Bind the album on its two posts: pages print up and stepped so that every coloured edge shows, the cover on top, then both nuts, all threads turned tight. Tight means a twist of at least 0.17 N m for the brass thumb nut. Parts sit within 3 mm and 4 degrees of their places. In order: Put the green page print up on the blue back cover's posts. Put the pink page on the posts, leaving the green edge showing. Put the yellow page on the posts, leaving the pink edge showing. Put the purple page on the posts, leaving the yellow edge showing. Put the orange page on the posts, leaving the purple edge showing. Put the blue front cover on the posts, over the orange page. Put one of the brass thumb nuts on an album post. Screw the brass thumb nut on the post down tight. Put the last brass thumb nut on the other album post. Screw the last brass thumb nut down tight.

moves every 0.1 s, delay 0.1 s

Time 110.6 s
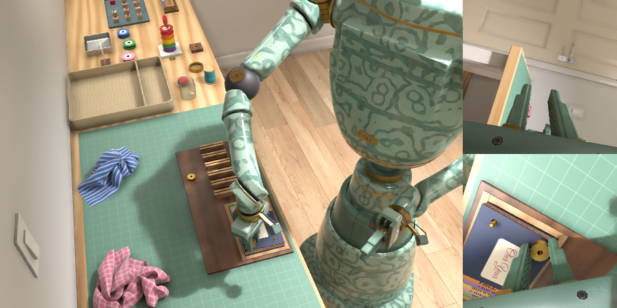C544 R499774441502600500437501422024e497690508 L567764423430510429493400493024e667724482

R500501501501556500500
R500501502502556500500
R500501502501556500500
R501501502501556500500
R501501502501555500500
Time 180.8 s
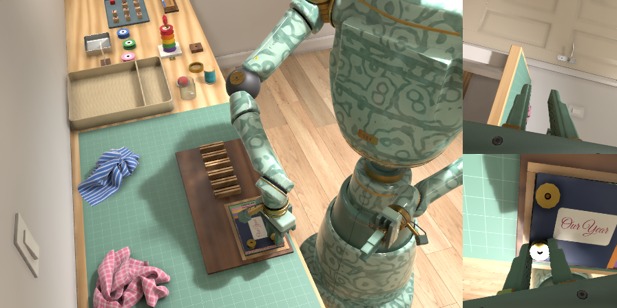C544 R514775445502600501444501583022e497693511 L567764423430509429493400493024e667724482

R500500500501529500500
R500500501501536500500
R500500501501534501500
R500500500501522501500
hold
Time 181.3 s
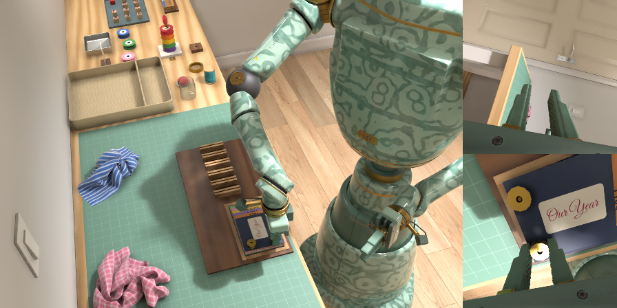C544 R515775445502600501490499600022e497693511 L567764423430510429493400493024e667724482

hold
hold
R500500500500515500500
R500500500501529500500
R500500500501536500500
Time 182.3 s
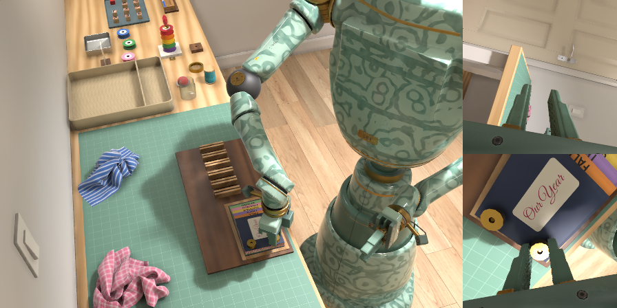C544 R515775445502600501543499590022e498694511 L567764423430510429493400493024e667724482

R500500500500501500514
hold
hold
hold
R500496501e497495498
R500489501
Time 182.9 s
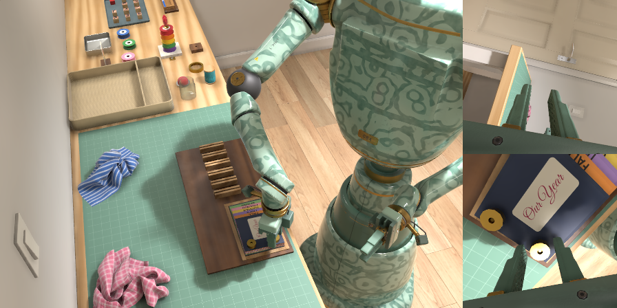C544 R515775445502600501544498590036e498694511 L567764423430510429493400493024e667724482

R498486500500499500500
R495488499500498500500
R487492497501496500500
R478495494500493500500
R472497492500491500500
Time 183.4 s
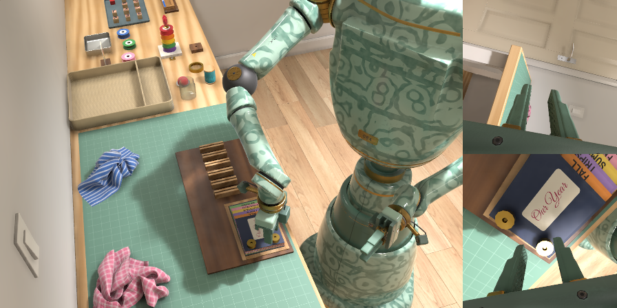C544 R511769445502600501540498592036e495690511 L567764423430509429493400493024e667724482

R470500492500490500500
R475503493500492500500
R483507496500495500500
R492510498
R497513499
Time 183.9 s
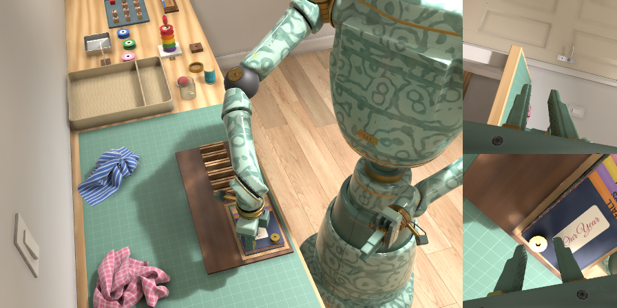C544 R499771442502600502528498596036e496690509 L567764423430510429493400493024e667724482

R500511500
hold
hold
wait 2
R500499500500499500476
hold
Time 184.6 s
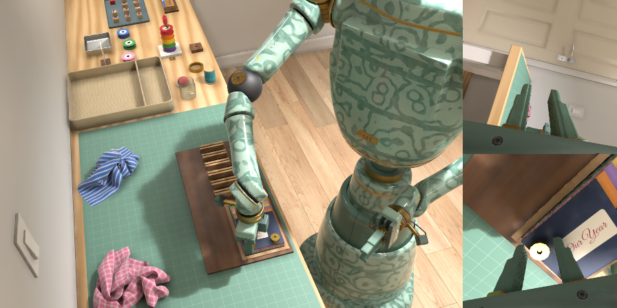C544 R499775442502600501528498596036e498692508 L567764423430510429493400493024e667724482

R500500500
R500500500
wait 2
R500500500500502500500
R500500500500510500500
R500500500500520500500
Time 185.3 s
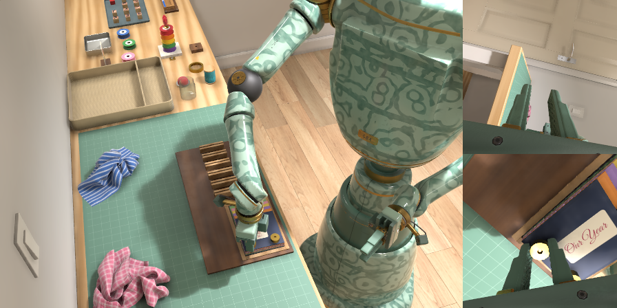C544 R499775442502600501527498596023e498692508 L567764423430510429493400493024e667724482

R500500500500525501500
R500500500500524501500
R500500500500515500500
hold
R500500500500502500500
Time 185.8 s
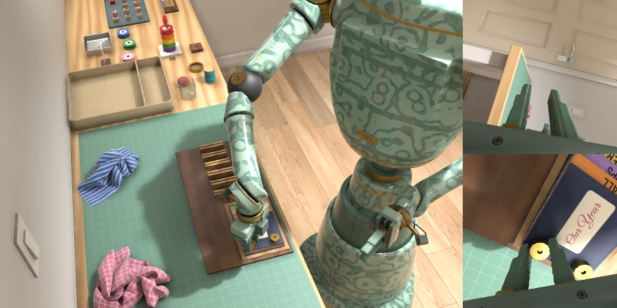C544 R499775442502600501557498582024e498692508 L567764423430509429493400493024e667724482

hold
hold
R500500500500500500512
hold
hold
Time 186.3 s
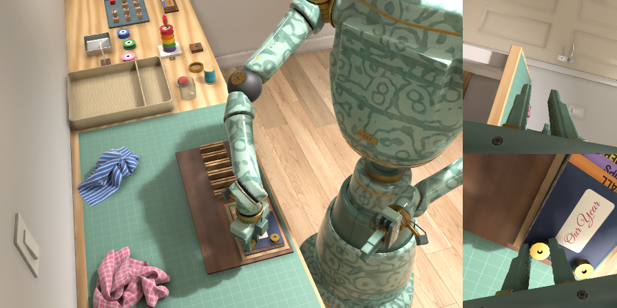C544 R498775442502600501558498581036e498692508 L567764423430510429493400493024e667724482

hold
R501498500
R501491501
R500483501
R499479501
R500478502
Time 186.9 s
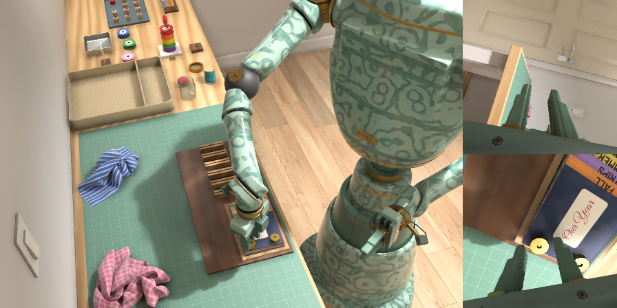C544 R498770442502600501558499581036e497691509 L567764423430509429493400493024e667724482

R501472510
R502467521501500500540
R503471535501500500540e474481531
R505480544501500499540
R505487546501500499536e476474536
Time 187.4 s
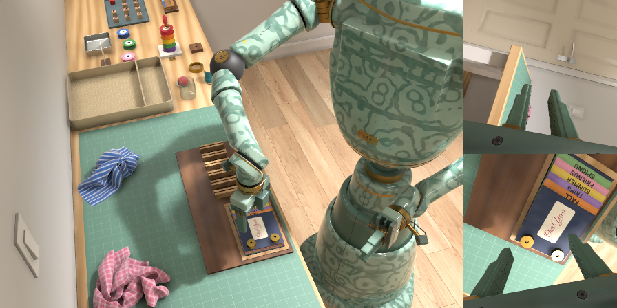C544 R499756452501600501558499581084e487683518 L567764423430509429493400493024e667724482

R504489544e477448521
R503491538e483438508
R502493529e491448502
R501496518e497470499
Re499487499
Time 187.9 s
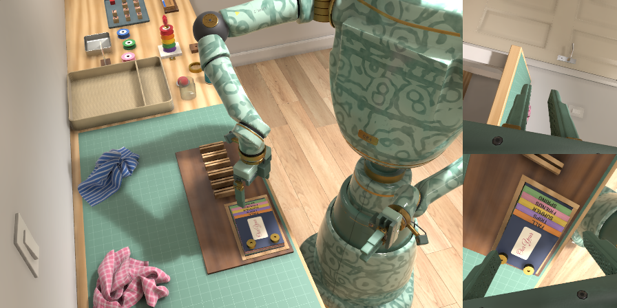C544 R502751470501600500558499581110e478661528 L567764423430509429493400493024e667724482

hold
hold
hold
hold
hold
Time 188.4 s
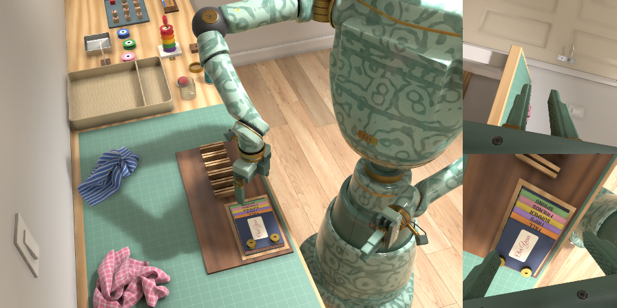C544 R501751471502600501558498581110e478658528 L567764423430510429493400493024e667724482

hold
hold
hold
hold
hold
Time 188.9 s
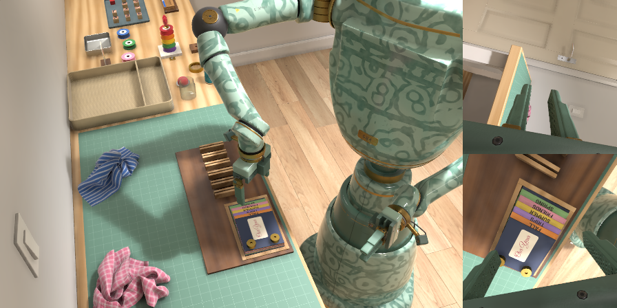C544 R501751471502600501558498581110e478658528 L567764423430510429493400493024e667724482

done
